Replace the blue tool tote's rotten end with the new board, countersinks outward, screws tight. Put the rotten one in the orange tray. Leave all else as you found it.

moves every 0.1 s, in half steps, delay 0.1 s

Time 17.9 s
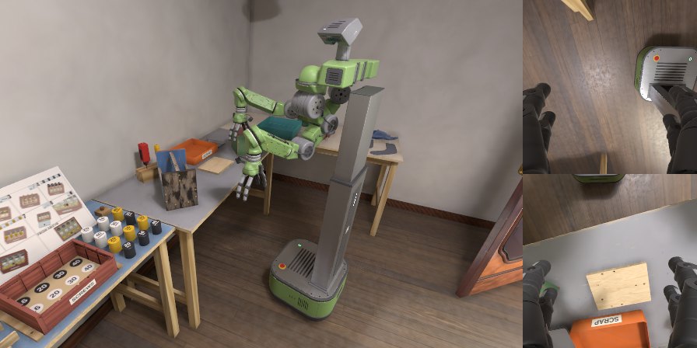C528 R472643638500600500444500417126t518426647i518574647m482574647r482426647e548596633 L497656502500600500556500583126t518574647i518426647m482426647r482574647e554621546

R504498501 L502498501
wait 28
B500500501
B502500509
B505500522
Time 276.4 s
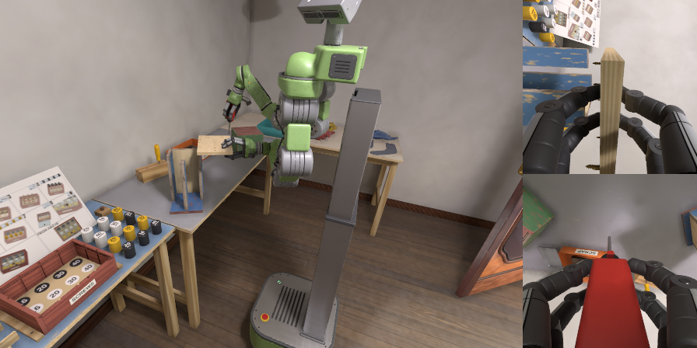C528 R457604619468591526470516406035t519476645i518527646m482524645r482475645e531594570 L461625542401497483503400498007t518511645i518487645m482487646r482510646e529621476

R436430441508472507500
R435434437507474505500
R433438430503474503500 L502498494501500503500
R434446424499476502500
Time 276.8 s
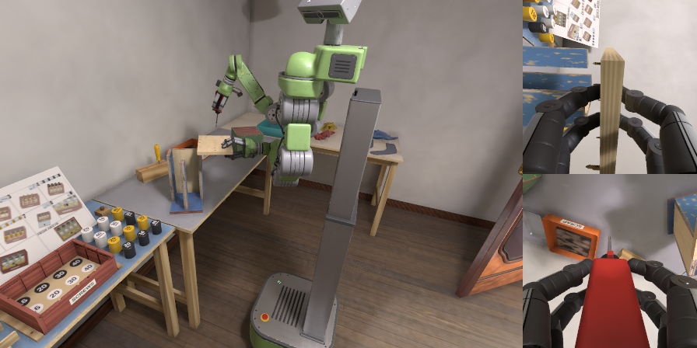C528 R443590607460589524488521403035t519476645i518526646m482524645r482475645e522586568 L461625543401497483503400498007t518511645i518487645m482487646r482510646e529621476

R435452420498478499500
R439464415494480494500
R443470408491482490500
R452478402487486489500
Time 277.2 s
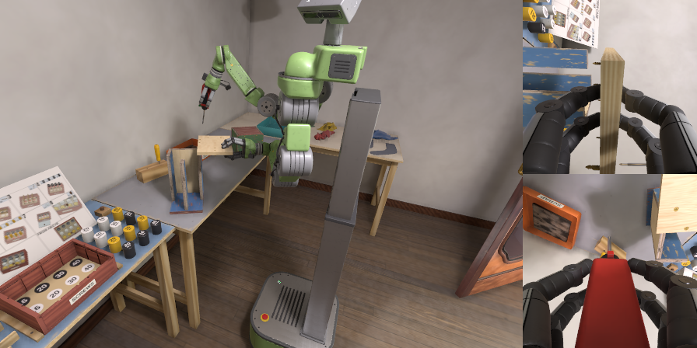C528 R429582590460590515504518402035t519476645i518526646m482524645r482475645e512576565 L461625542401497483504400498007t518511645i518487645m482487646r482510646e529621476

R460482397486488486500
R468488391485490482500
R476490394484490479500
R484494412487492483500
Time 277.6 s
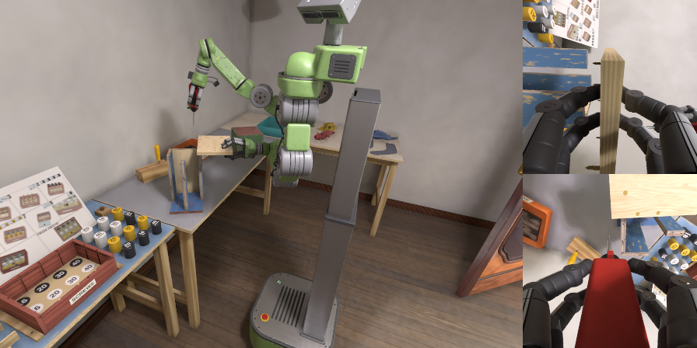C528 R420580568471596503514507401035t519476645i518527646m482524645r482475645e503565558 L461625542401497483504400498007t518511645i518487645m482487646r482510646e529621476

R491494435489496488500e479464482 L503496499e499502502
R497496465494498494500
hold
hold
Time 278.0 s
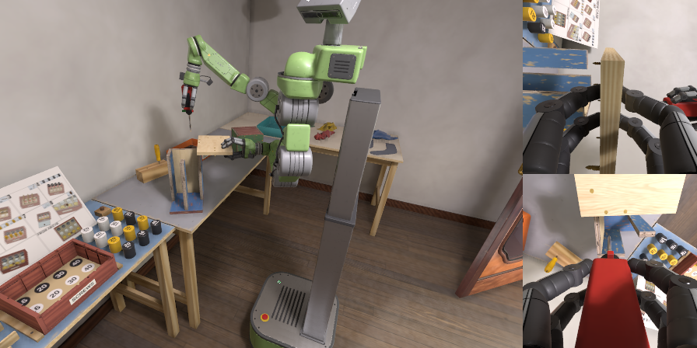C528 R418579557479598496517500402035t519476645i518526646m482524645r482475645e498557554 L460625542401497483504400498007t518511645i518487645m482487646r482510646e529621476

hold
hold
hold
hold
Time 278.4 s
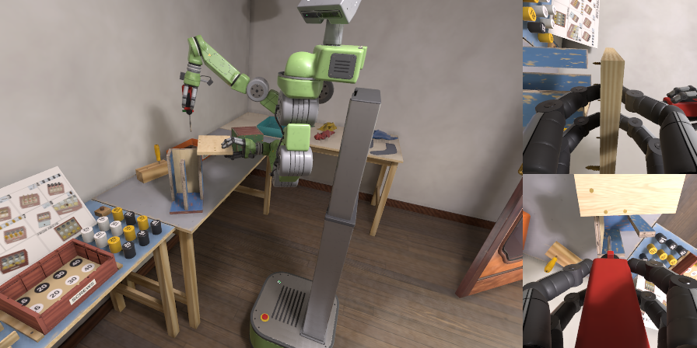C528 R418579557478598496517500402035t519476645i518526646m482524645r482475645e498557554 L461625542401497483504400498007t518511645i518487645m482487646r482510646e529622476

hold
hold
hold
R505496498
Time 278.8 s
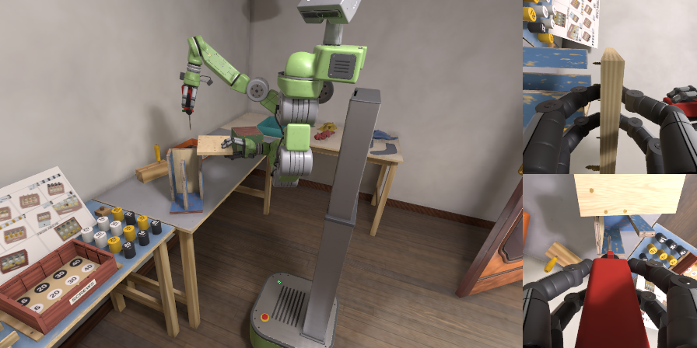C528 R418579557478598496517500402035t519476645i518526646m482524645r482475645e498557554 L460625542401497483504400498007t518511645i518487645m482487646r482510646e529622476

hold
hold
L492498497
L475500493
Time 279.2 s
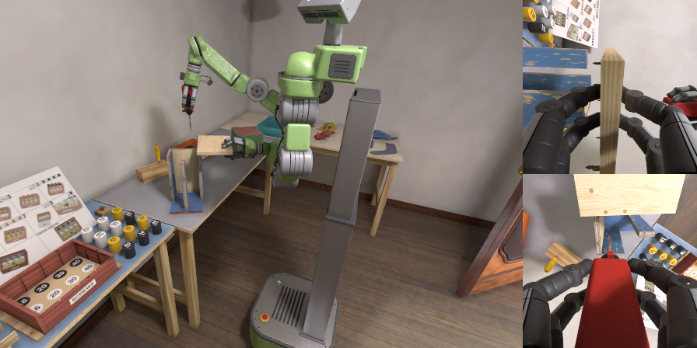C528 R418579557478598496517500402035t519476645i518526646m482524645r482475645e498557554 L461625542401497483504400498007t518511645i518487645m482487646r482510646e529622476

L450504491
L433506487
L422506485500500500500
L418506486
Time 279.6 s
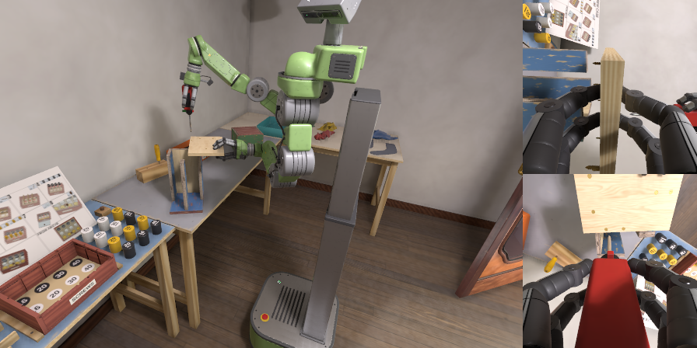C528 R418579557478598496517500402035t519476645i518526646m482524645r482475645e498557554 L449626540402497483504400498007t518511645i518487645m482487646r482510646e527622476

L422506485
L429506486
L441504488
L453504490
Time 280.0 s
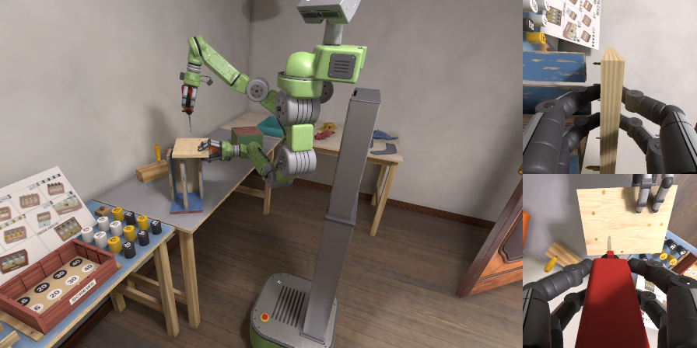C528 R418579557478598496517500402035t519476645i518526646m482524645r482475645e499557554 L432628538402497482503400499007t518511645i518487645m482487646r482510646e523622477

L467500492
L479500495
L491498497t501465474i499549461
hold
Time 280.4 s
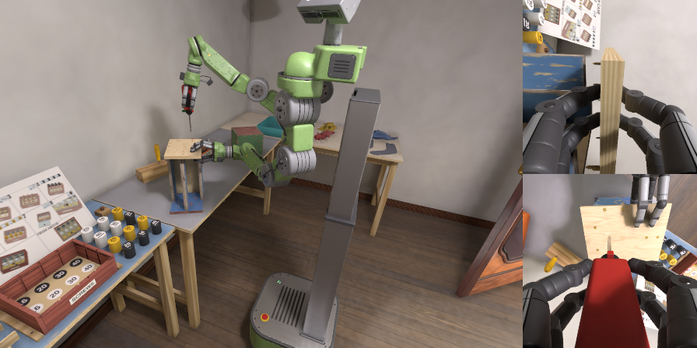C528 R418579557478598496517500402035t519476645i518526646m482524645r482475645e499557554 L425629536402497483503400499007t518511645i518487645m482487646r482510646e520622478

L503496499
hold
hold
hold
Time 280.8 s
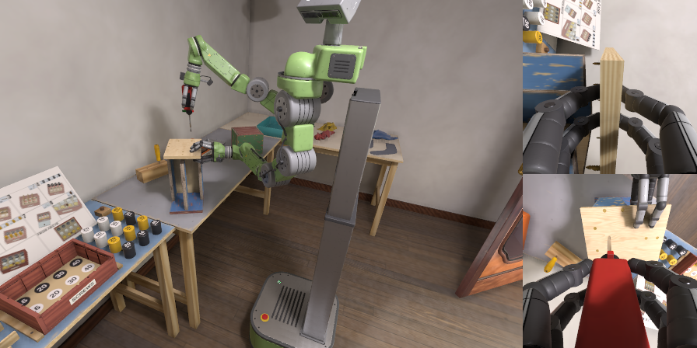C528 R418579557478598496517500402035t519476645i518526646m482524645r482475645e499557554 L425629536402497483503400499007t519511645i518487645m482487646r482510646e520622478

hold
hold
hold
L501498498
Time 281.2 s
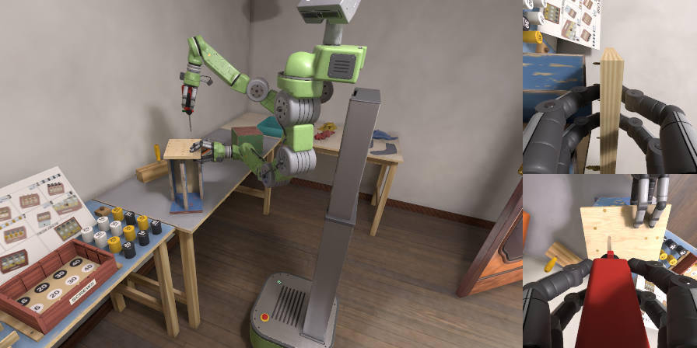C528 R418579557478598496517500402035t519476645i518526646m482524645r482475645e499557554 L425629536402497483503400499007t519511645i518487645m482487646r482510646e520622478

L499502497
L497506497499502502500
L497510497
L499512496
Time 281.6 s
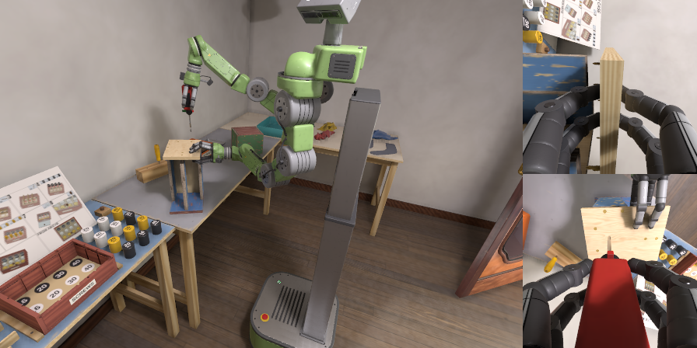C528 R418579557478598496517500402035t519476645i518526646m482524645r482475645e499557554 L424630536401497483503400499007t519511645i518487645m482487646r482510646e520623478

L501512498
L503512499
L504512499
L504512499
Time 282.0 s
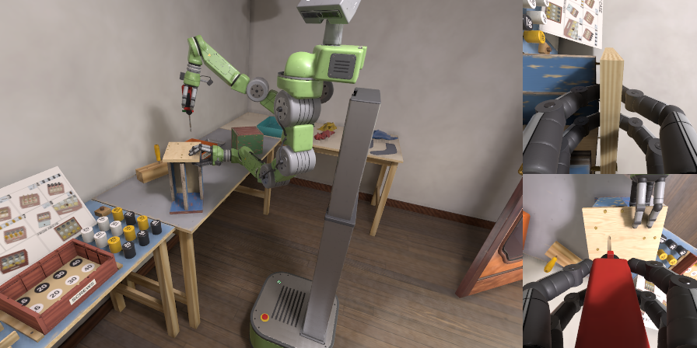C528 R418579557478598496517500402035t519476645i518526646m482524645r482475645e499557554 L423634536401497484503400499007t519511645i518487645m482487646r482511646e520623478

L503506499
L503502499
hold
hold
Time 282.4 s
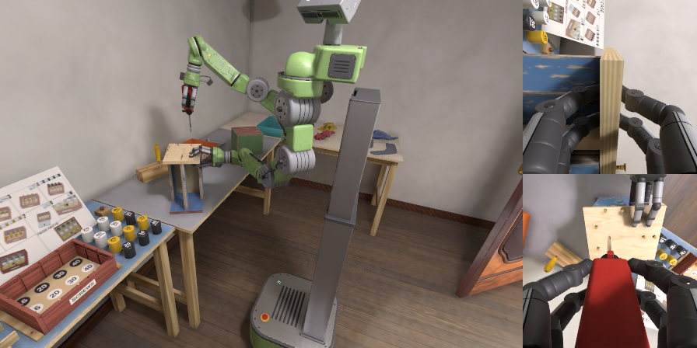C528 R418579557478598496517500402035t519476645i518526646m482524645r482475645e499557554 L423636536401497484503400500007t519511645i518487645m482487646r482511646e520623478

hold
hold
hold
L503496499
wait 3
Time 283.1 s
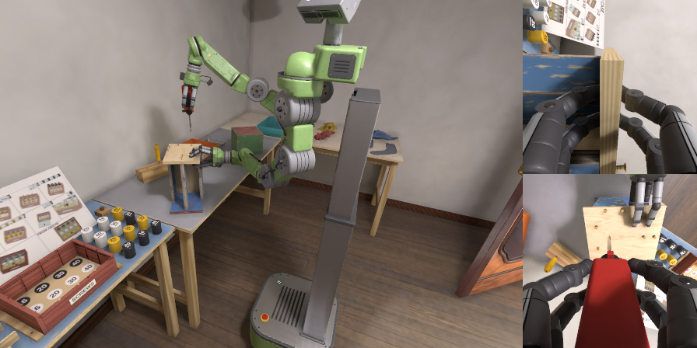C528 R418579557478598496517500402035t519476645i518526646m482524645r482475645e499557554 L423636536401497484503400500007t519511645i518487645m482487646r482511646e520623478

L504496499t499471480i500542471m500544468r500459470
L506498500t500488494i500519492m500520491r500482492
Lt501500500i500500501m500500501r500500501
Lt501500500i500499500m500499500r500501500
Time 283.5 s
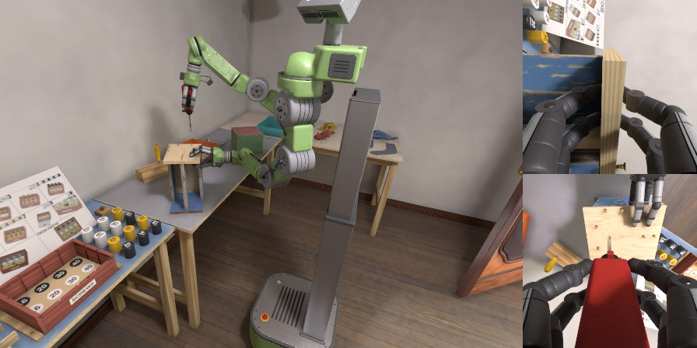C528 R418579557478598496517500402035t519476645i518526646m482524645r482475645e499557554 L424636536401497484503400499009t518512645i518487646m482486646r482511646e520623478

L507498498t500501500i500499500m500499500
L509498499t500501499i500499499m500500499r500501499
L521498501t500505499i500497499m500497499r500506499
L539498505t500512501i500490499m500490499r500513500
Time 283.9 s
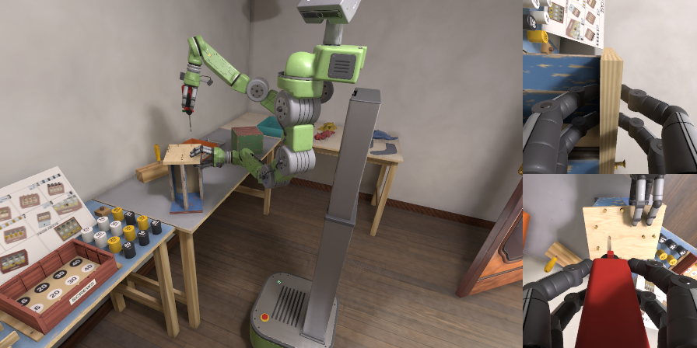C528 R418579557478598496517500402035t519476645i518526646m482524645r482475645e499557554 L425636536401496484504400499015t519514645i518483647m482483647r482513646e520624478

L562500509t499514501i500484499m500485499r500516500
L575502509t499511501i500489500m500489500
L569502509i500495501m500495501
L551502505
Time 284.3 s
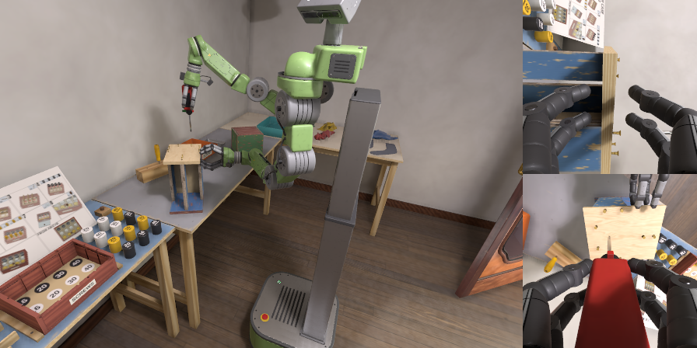C528 R418579557478598496517500402035t519476645i518526646m482524645r482475645e499557554 L437636538401496484504400499043t518529646i518470646m482470646r482528646e523624477

L527500503
hold
Lr500500501
hold
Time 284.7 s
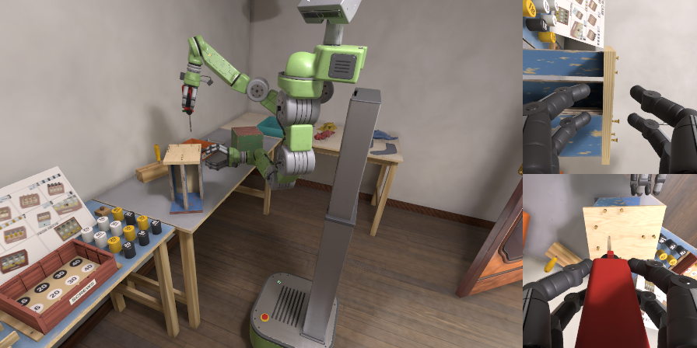C528 R418579557478598496517500402035t519476645i518526646m482524645r482475645e498557554 L442636539401496484504400499044t518530646i518470647m482470647r482530646e525624476

hold
hold
R505500510501492503500 L511502506495504502500t500496501i500505500m500505500r500495500
R504502525502484505500 L516508514487508506500t500491501i500510500m500511500r500490500
R504508544502474507500 L522514522477514511500t500488500i500512500m500513500r500487500
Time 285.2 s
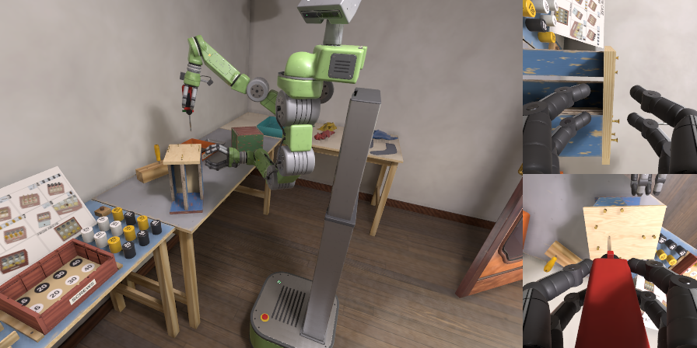C528 R418579557478598496518500402035t519476645i518526646m482524645r482475645e499557554 L442636539401496484504400499043t518529646i518470647m482470647r482530647e525624476

R505512557504468508500 L527516531472518513500t500489500i500512500m500512500r500488500
R508520567506464508500 L530520534469518515500t500489496i500515495m500515495r500484495
R512524568506464508500 L530518536469518515500t500498500i500502500m500502500r500497500
R515530571506464508500 L530520534469520515500t500496499i500506498m500507498r500493498
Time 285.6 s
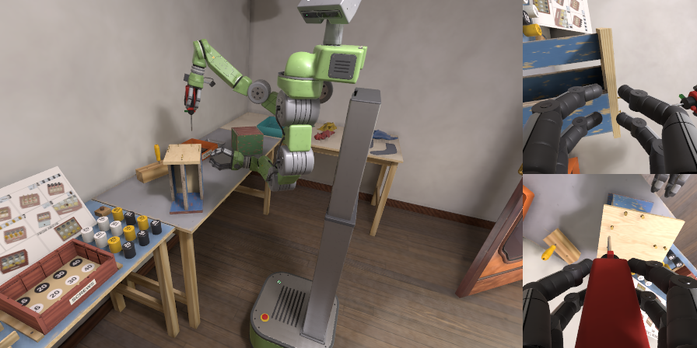C528 R418582567475596493537503407035t519476645i518526646m482524645r482475645e501561560 L447639545401487496512402515017t518516647i518483647m482484647r482516647e526626476

R517534572506464506500 L531518532469520515500t500486494i500519491m500520490r500480490
R521540573507464505500 L529518531469520515500t500498499i500503499m500504499r500497499
R525548573507464505500 L529518531469520515500t500506502i500493503m500492503r500508503
R532554573507462505500 L529518533469520515500t500506503i500491504
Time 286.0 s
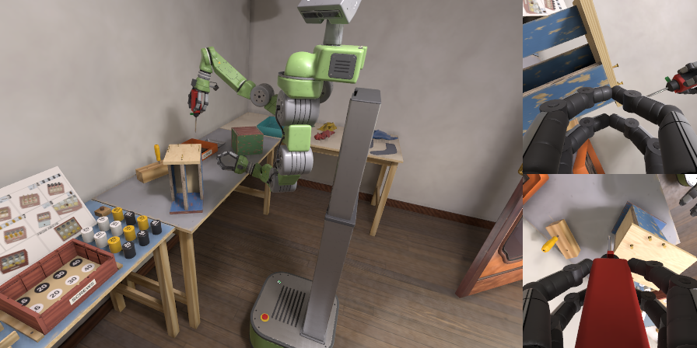C528 R421589582472595490560509420035t519476645i518526646m482524645r482475645e504566569 L453643553403477513526410534000t518507643i518495642m482494643r482505643e527627475

R534556571508462503500 L530516534469518515500
R540560567508464501500 L529516531469518515500m500498501
R544564562508464501500 L529516531468520514500
R547564555506462500500 L529518531468520514500
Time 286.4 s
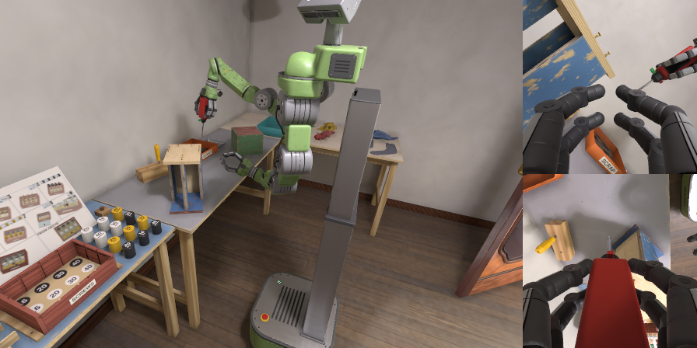C528 R428603600473595487581515443035t519476645i518526646m482524645r482475645e509572576 L459647562410472533542424550011t518514646i518487646m482486646r482513646e528628474

R549564547505462498500 L529516531470520513500
R551564541505464498500 L527516531470520513500
R553564536506464496500 L527516531469518515500
R552562527506462496500 L527516531469518515500
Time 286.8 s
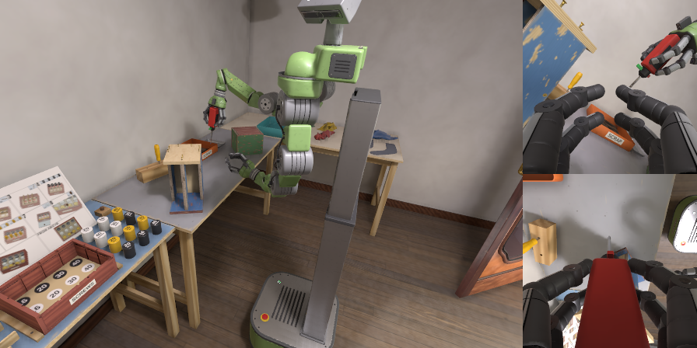C528 R437618611478596484593516468035t519476645i518526646m482524645r482475645e515578581 L465651570418474552556442559011t518514647i518486646m482486647r482513646e528628472

R550560520504462495500e513528511 L527516531469520515500
R550558513503464492500e512530508 L527516531469520515500
R549554506503464492500 L527516531470520513500
R547548500503462492500 L529514533470520513500
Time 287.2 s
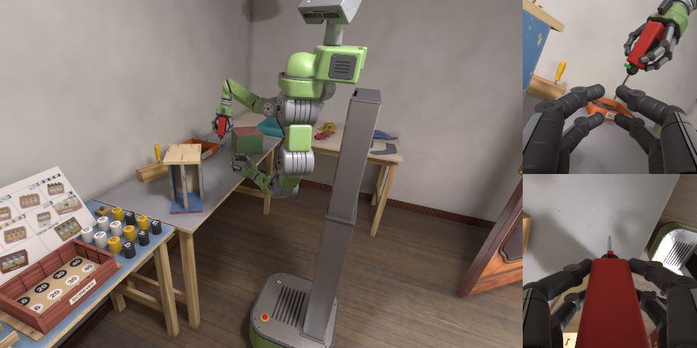C528 R447630616485597481599514491035t519476645i518526646m482524645r482475645e518584583 L470655577427478565568460562011t518514646i518486646m482486647r482513646e528629470

R544546494501462490500e507518498 L529514533469520515500
R540538489501464490500 L529514533469520515500
R537536485499464491500 L526514535468520514500
R536534483499462491500e503508492 L518514545470518513500
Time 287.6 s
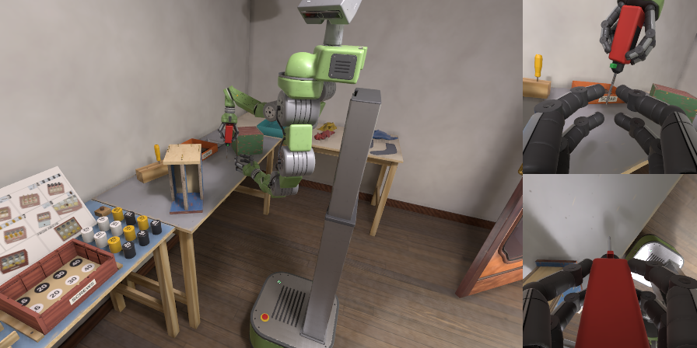C528 R458642616498598480597507521035t519476645i518526646m482524645r482475645e521587582 L477659586440489580580483558011t518514646i518486646m482486647r482513646e528628470

R536530483501464490500e501514492 L508512556474516512500
R529524485501472492500 L493506557483510507500
R521516488500480494500 L483500547
R512508491499488496500 L486496527498502499500
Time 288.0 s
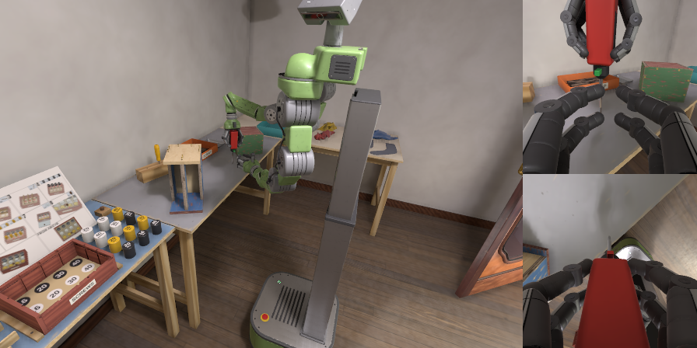C528 R465649613508598481589501545035t519476645i518526646m482524645r482475645e522590580 L479662597450499586586500550011t518514646i518486646m482486647r482513646e526626476

hold
R501494496
hold
hold
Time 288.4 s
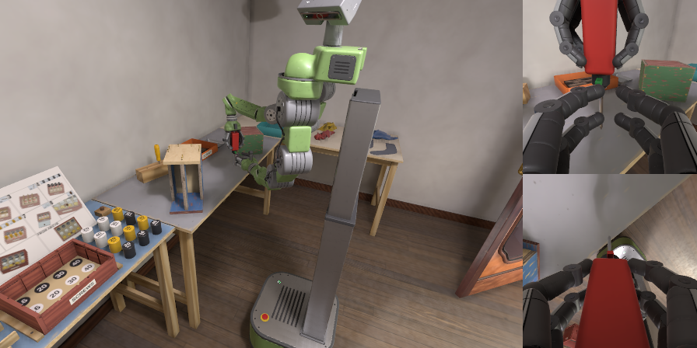C528 R466651612511597481587500549035t519476645i518526646m482524645r482475645e522590579 L477662601450500587587500550011t518514646i518486646m482486647r482513646e525626480

hold
L501500498
hold
hold
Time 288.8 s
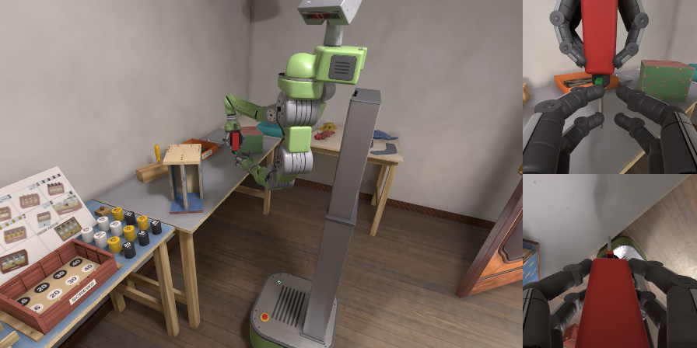C528 R466650612511597481587500549035t519476645i518526646m482524645r482475645e522590579 L477662601450500587587500550011t518514646i518486646m482486647r482513646e525626480

L501498496
hold
hold
L499498502
L495498507
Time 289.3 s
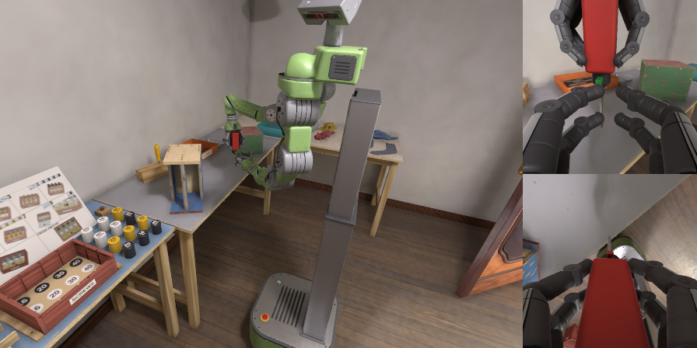C528 R466650612511597481587500549035t519476645i518526646m482524645r482475645e522590579 L477662601450500587587500550011t518514646i518486646m482486647r482513646e525626480

L492496512
L490496516
L489496519
L490498518
